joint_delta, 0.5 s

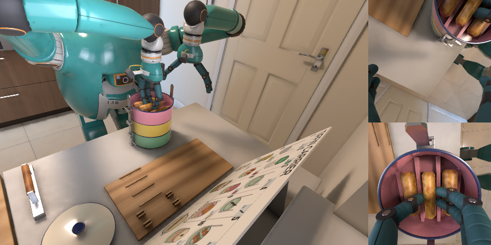R joints 144 50 -87 117 -65 80 95, 378 -7 945, 3 0 -100, -100 0 -3, 18, tips 0 -18 146, 12 17 146, -12 17 146. L joints 132 74 -69 126 -62 95 -67, 379 143 985, 1 -1 -100, -87 -49 0, 126, tips 0 91 135, 12 -90 136, -12 -91 136. Torso joints 356. Camera 862 -325 1283, -58 58 -57, 64 76 12

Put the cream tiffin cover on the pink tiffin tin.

R518506517481528526491507t500496500i500504500m500504500 Lt500500500i500499499m500500500
